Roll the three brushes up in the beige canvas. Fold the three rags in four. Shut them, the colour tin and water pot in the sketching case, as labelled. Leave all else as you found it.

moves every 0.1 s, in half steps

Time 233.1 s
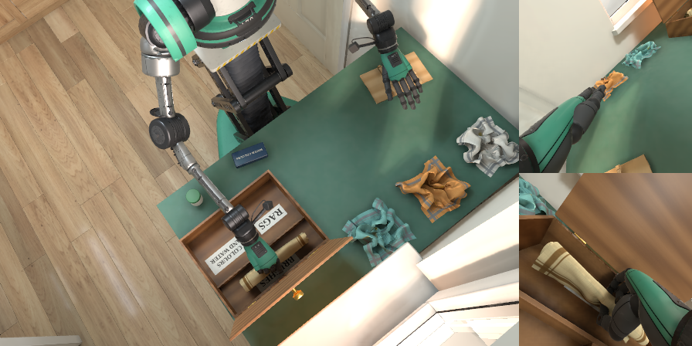C569 R466844296507597477562478424002t518535606i518559607m506545562r490543556l478541551e395786389 L565818430506599487457514589029t556396574i527357597m504346602r482355597l460377585e525792536

R498512501509500505500
R498512501511502507500
R498512501514502507500
R501508502515502508500
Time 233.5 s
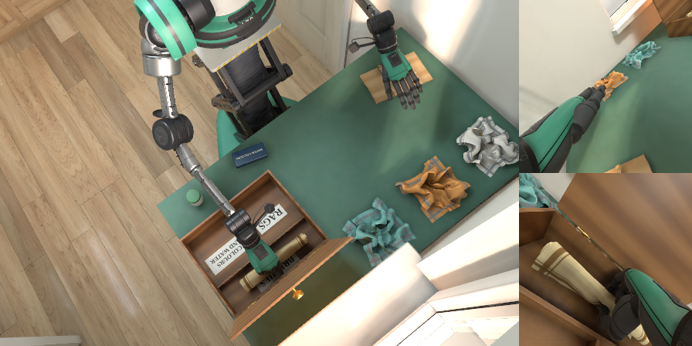C569 R465847296504599484562485423002t518535606i518559607m506545562r490543556l478541551e399784387 L565818430506599487457514589029t556396574i527357597m504346602r482355597l460377585e525792536

R498506501515500508500
R498504501516500507500
R498506501516500507500
R500506503515502508500
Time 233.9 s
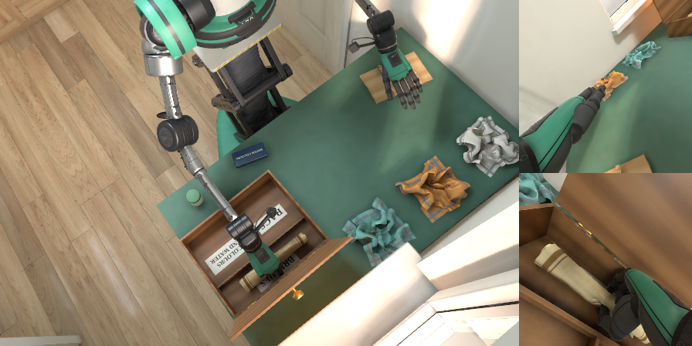C569 R465849297498600496562499421002t518535607i518559607m506545562r490543556l478541551e404781384 L565818430506599487457514589029t556396574i527357597m504346602r482355597l460377585e525792536

R498504501509502505500
R498500501504500502500
hold
hold
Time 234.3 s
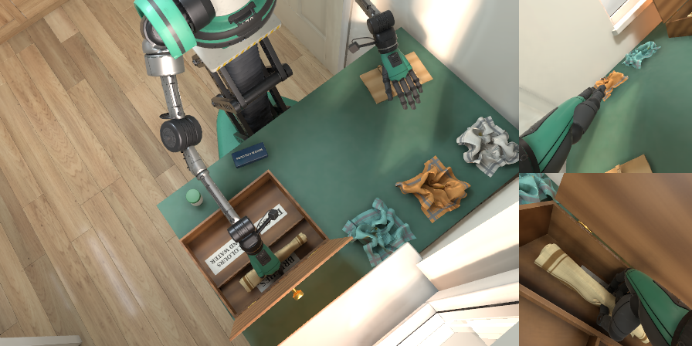C569 R465849297495600501562504421002t518535607i518559607m506545562r490543556l478541551e406780383 L565818430506599487457514589029t556396574i527357597m504346602r482355597l460377585e525792536

hold
Rt500506497m500500502
R500498500502500499500t500503498i501498499m500499505r500498502l500500502
R498498501t499495500i499505500m500498508r500498506l500499503
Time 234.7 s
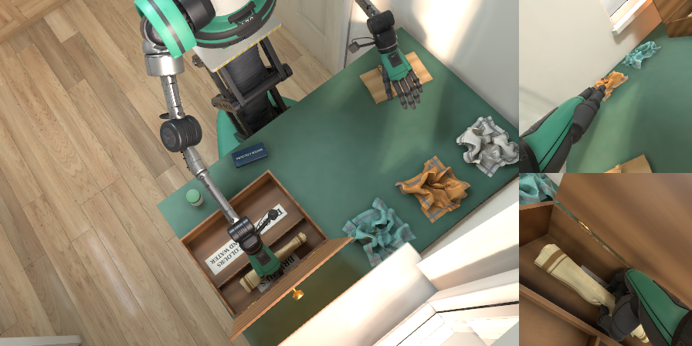C569 R465849297496600501562504421002t518535607i518559608m506545562r490542556l478541551e406780383 L565818430506599487457514589029t556396574i527357597m504346602r482355597l460377585e525792536

R497496503502500499500t500497500i500503500m500499511r500498509l501498507
R497496503502500499500t500491500i499508500m500500510l500499504
R497494503t500496499i500504500m500501509
R497494503503500500500t499491500i499509499r500500502l500500502
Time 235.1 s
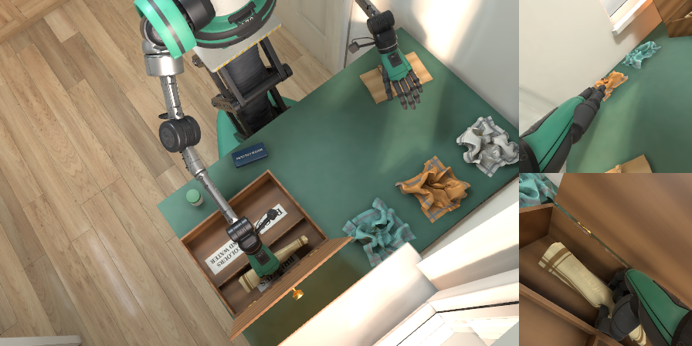C569 R464849298496600502562504421009t518531606i518565608m507544575r490540565l478540557e405780383 L565818430506599487457514589029t556396574i527357597m504346602r482355597l460377585e525792536

R495494504t499492500i499506500m499500504
R495492504502500499500t498485500i498512499
R495490504502500499500t498481501i498514499l501500501
Rt498480500i498515498
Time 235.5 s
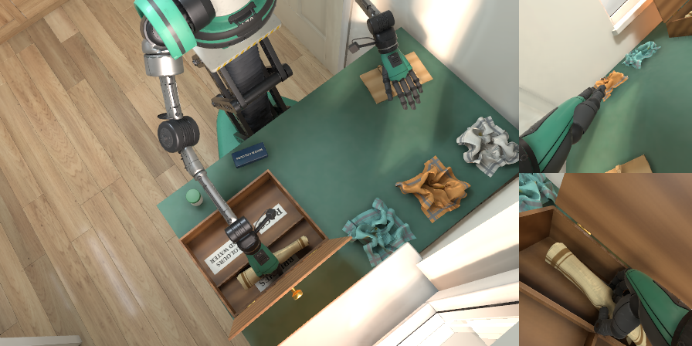C569 R463847299496600504562506422022t517521606i517571607m506544578r490540566l479540559e404780383 L565818430506599487457514589029t556396574i527357597m504346602r482355597l460377585e525792536

Rt498482500i497515499m500499500
Rt499495499i499505500m500499497
Rt501505499i501495500r500500499
Rt502512498i502488498m501499497r500500497l500500498
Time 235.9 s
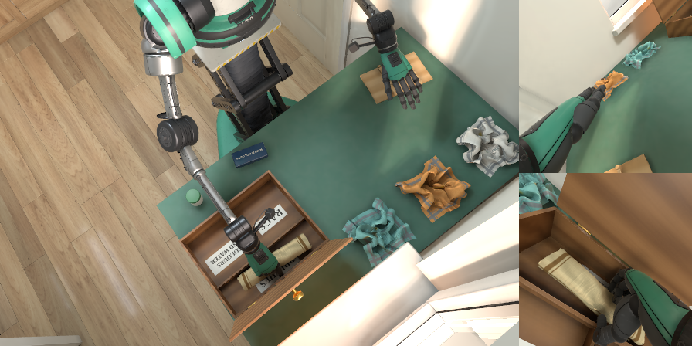C569 R463847299496600504562505421027t516517607i517574607m506543575r490540566l479540559e404780383 L565818430506599487457514589029t556396574i527357597m504346602r482355597l460377585e525792536

Rt502518496i503483495m501500497
Ri502487496m501500497r500500497l500500497
Rt500495501i499508503m500501500r500500502l500500502
Rt501488503i498513505r500500502l500499503
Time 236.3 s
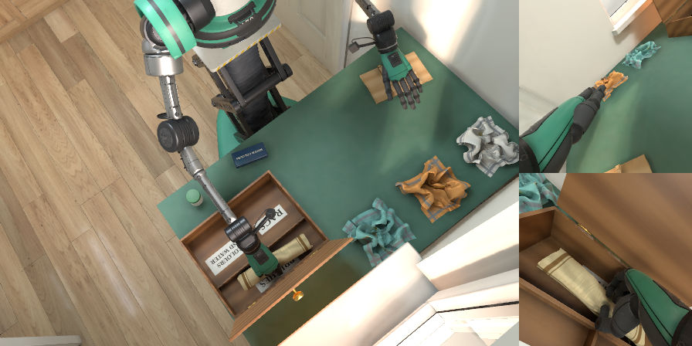C569 R464847299497600504562505422012t517527605i518566606m507544573r490540564l479540558e404780383 L565818430506599487457514589029t556396574i527357597m504346602r482355597l460377585e525792536

Rt500486503i498512504
Rt499495501r500500501
Rt499500500
R500498500
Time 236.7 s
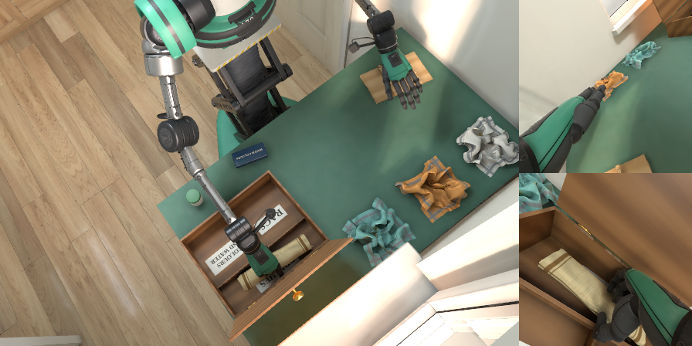C569 R464847299496600504562505422024t517519607i517573608m506544574r490540566l478539560e404780383 L565818430506599487457514589029t556396574i527357597m504346602r482355597l460377585e525792536

R498488501499500498500
R498476501497500497500
R497470503496500495500
R497468503496500495500
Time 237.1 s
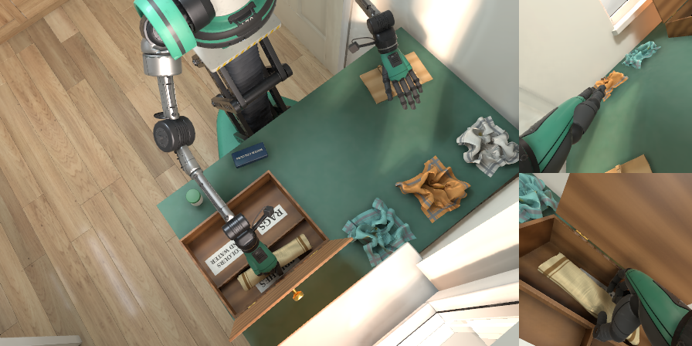C569 R464843299498600502562503421023t517520607i517573608m506544574r490540566l478539560e401780383 L565818430506599487457514589029t556396574i527357597m504346602r482355597l460377585e525792536

R497470505497500497500
R498468504496500498500
R499462508495500497500
R500458513496500495500e467498501
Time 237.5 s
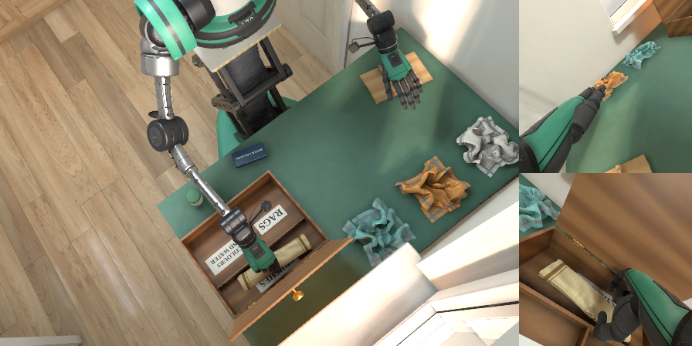C569 R463835300501600499562498421023t517520607i517573608m506544574r490540566l478539560e396781384 L565818430506599487457514589029t556396574i527357597m504346602r482355597l460377585e525792536

R502454514496500495500
R503454516496500495500
R503454516496500495500
R500456516495500497500
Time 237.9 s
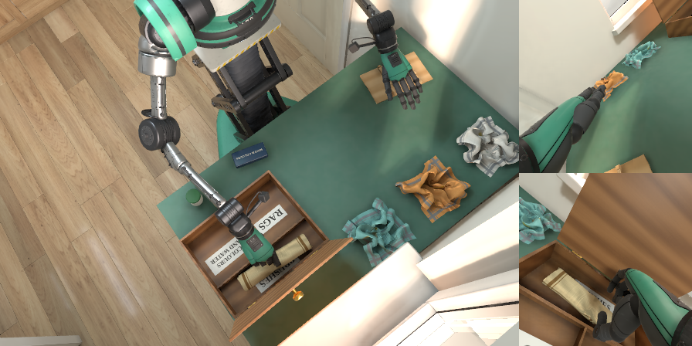C569 R464827303503600496562495421023t517520607i517573608m506544574r490540566l478539560e389781385 L565818430506599487457514589029t556396574i527357597m504346602r482355597l460377585e525792536

R500454516495500497500
R500458513
R502474509499500498500
hold
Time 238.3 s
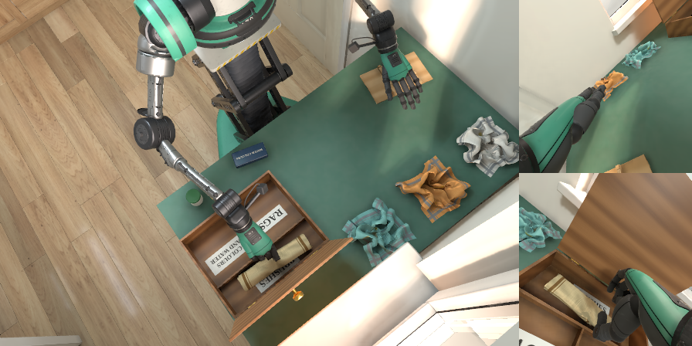C569 R464819305505600493561491421023t517520607i517573608m506544574r490540566l478539560e386780385 L565818430506599487457514589029t556396574i527357597m504346602r482355597l460377585e525792536

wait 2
R500498500 L500498500
hold
Re496508495 Le504510499
R499498498e495516494 L500498500e509518498
